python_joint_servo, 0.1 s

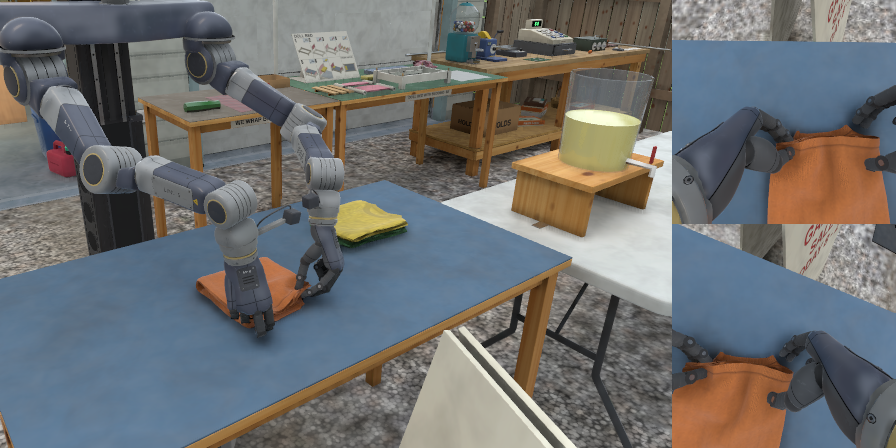R joints -7 67 -17 21 21 -81 36, 634 -55 40, -49 32 -81, 78 -25 -57, 60, tips 15 9 125, 24 84 126, 7 84 126, -10 40 66, -22 40 59. L joints 18 65 -74 48 66 -68 61, 618 72 33, -33 -50 -80, -78 -32 53, 1, tips 19 -42 123, 24 -59 126, 10 -57 125, -10 -43 56, -22 -42 51. Torso joints 566. Base. Camera 1411 -600 639, -66 63 -41, 68 73 3
right.servo_j([-0.126, 1.164, -0.302, 0.367, 0.364, -1.414, 0.632])
right.gripper.move(0.060)
right.move_thumb(0.015, 0.009, 0.125)
right.move_index(0.024, 0.084, 0.126)
right.move_middle(0.007, 0.084, 0.126)
right.move_ring(-0.010, 0.040, 0.066)
right.move_little(-0.022, 0.040, 0.059)
left.servo_j([0.306, 1.135, -1.290, 0.844, 1.150, -1.193, 1.068])
left.gripper.move(0.001)
left.move_thumb(0.019, -0.042, 0.123)
left.move_index(0.024, -0.059, 0.126)
left.move_middle(0.010, -0.057, 0.125)
left.move_ring(-0.010, -0.043, 0.056)
left.move_little(-0.022, -0.042, 0.051)
torso.move(0.566)
base.move(0.000, 0.000, 0.000)

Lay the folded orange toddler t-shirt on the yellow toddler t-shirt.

right.servo_j([-0.125, 1.149, -0.303, 0.374, 0.361, -1.404, 0.633])
right.move_index(0.024, 0.085, 0.126)
right.move_little(-0.022, 0.040, 0.060)
left.servo_j([0.306, 1.135, -1.290, 0.844, 1.151, -1.193, 1.067])
left.gripper.move(0.000)
left.move_thumb(0.019, -0.067, 0.111)
left.move_index(0.020, -0.042, 0.119)
left.move_middle(0.006, -0.042, 0.117)
left.move_ring(-0.010, -0.044, 0.055)
left.move_little(-0.021, -0.041, 0.052)
